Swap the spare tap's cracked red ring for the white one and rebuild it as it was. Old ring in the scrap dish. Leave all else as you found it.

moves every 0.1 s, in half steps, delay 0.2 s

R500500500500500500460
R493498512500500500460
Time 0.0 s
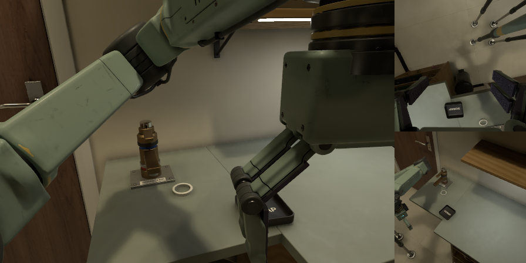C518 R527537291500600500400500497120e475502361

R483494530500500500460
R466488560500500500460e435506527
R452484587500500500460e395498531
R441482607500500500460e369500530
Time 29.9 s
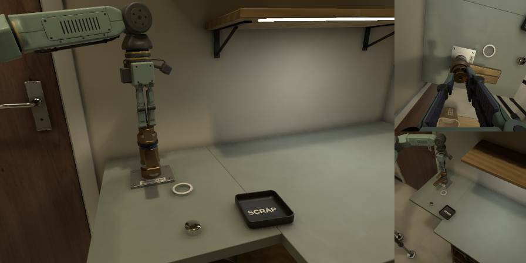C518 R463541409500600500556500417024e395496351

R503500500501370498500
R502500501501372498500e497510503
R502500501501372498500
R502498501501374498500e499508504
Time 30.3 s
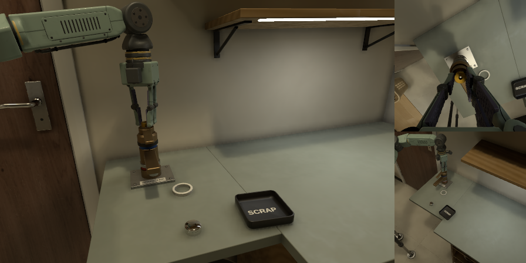C518 R463541409500600500600500493024e395496352

R502498501501372498500
R502498501500374500500e500506503
R502496501500374500500e503498500
R502498501500382500500e501498498
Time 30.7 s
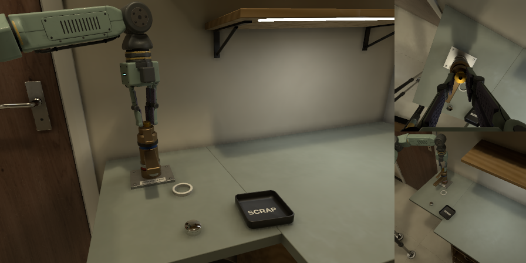C518 R463541409500600500568500574024e395496351

R500496500500422500500
R499498502500468500500
hold
R500500500
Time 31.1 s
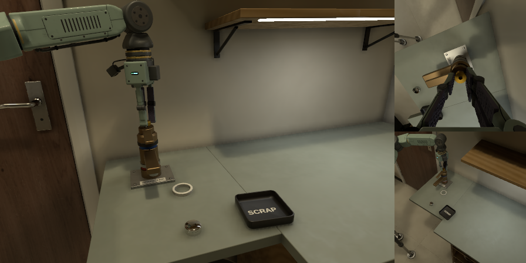C518 R464540409500600500508500600024e396496351

R500496500
R503482500500502500500
R508470499500506500500
R527476496502514501500
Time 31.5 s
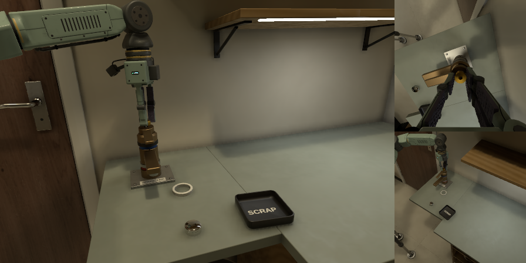C518 R464540409500600500506500600024e396495351

R546496494502526501500
R569530492500546500500e532526534
R583558490498564499500e536544545
R586578490500574500500e537554546
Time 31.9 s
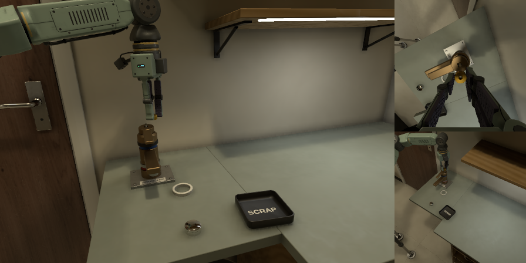C518 R470537408500600500520500598024e400494353

R581586489501578498500e540554543
R576594489501580498500
R569598492500578500500
R556602491500572500500
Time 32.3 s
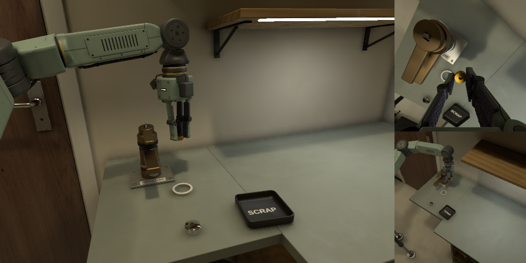C518 R488553406500600500567500574024e408504362

R543600494500566500500
R525580497501544498500
R511556499501522498500
R503530500501508498500
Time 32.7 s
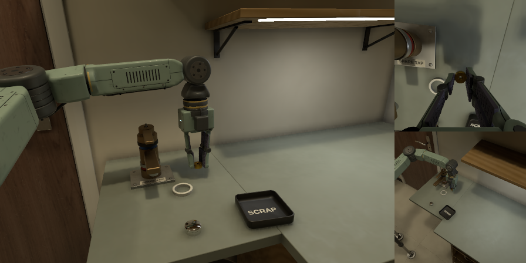C518 R498574404499600500594501533024e415515368

R500514500498502499510
R500504500500500500505
hold
R498500499500500500500
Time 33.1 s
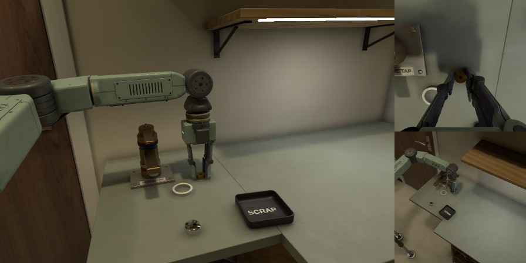C518 R499580404500600500596500528027e416520369

hold
R500500500
hold
hold
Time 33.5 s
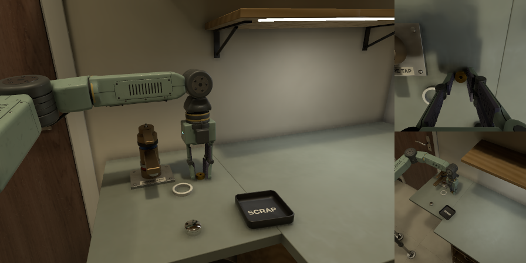C518 R499580404500600500596500528029e415520369

hold
R500478500500500500508
R497452500
R494418501
R487396503500500500519
R475382503
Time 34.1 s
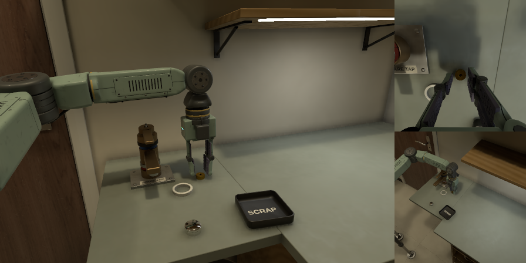C518 R499575404500600500596500528035e416518369

R459380506e485450480
R440388508e473458476
R424400511
R405426513
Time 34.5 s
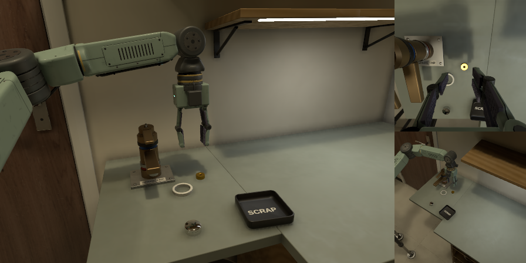C518 R494552405500600500596500528054e414507365

R389452516
R393494514
R413528512
R451548506
